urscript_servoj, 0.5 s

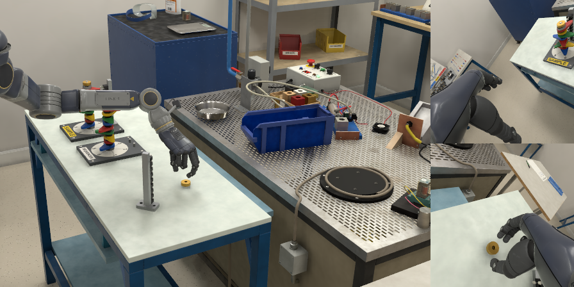R joints 22 58 75 62 -84 -62 54, 305 -685 51, 0 0 -100, -58 -81 0, 40, tips 15 19 124, 23 74 125, 6 74 125, -10 40 66, -21 39 60. L joints 7 105 -81 89 -112 94 -100, 492 -50 342, 0 0 -100, -100 0 0, 96, tips 15 12 123, 21 -106 124, 4 -106 125, -13 -107 122, -28 -104 102. Torso joints 648. Base. Camera -1335 -691 886, 91 -5 -41, -5 -100 2
servoj([0.3784, 1.0087, 1.3136, 1.0766, -1.4643, -1.0795, 0.9395]) # right
rq_move(150) # right
set_thumb([0.015, 0.019, 0.124]) # right
set_index([0.023, 0.074, 0.125]) # right
set_middle([0.006, 0.074, 0.125]) # right
set_ring([-0.010, 0.040, 0.066]) # right
set_little([-0.021, 0.039, 0.060]) # right
servoj([0.1170, 1.8368, -1.4106, 1.5507, -1.9493, 1.6433, -1.7411]) # left
rq_move(0) # left
set_thumb([0.015, 0.012, 0.123]) # left
set_index([0.021, -0.106, 0.124]) # left
set_middle([0.004, -0.106, 0.125]) # left
set_ring([-0.013, -0.107, 0.122]) # left
set_little([-0.028, -0.104, 0.102]) # left
set_torso([0.648])
set_base([0.000, 0.000, 0.0000])

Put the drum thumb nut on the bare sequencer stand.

servoj([0.4203, 0.9850, 1.3326, 1.0101, -1.4767, -1.0242, 0.9771]) # right
set_thumb([0.015, 0.020, 0.125]) # right
set_index([0.023, 0.073, 0.125]) # right
set_middle([0.006, 0.074, 0.126]) # right
set_little([-0.021, 0.039, 0.059]) # right
servoj([0.1167, 1.8379, -1.4096, 1.5497, -1.9484, 1.6439, -1.7421]) # left
set_base([0.000, 0.000, 0.0002])
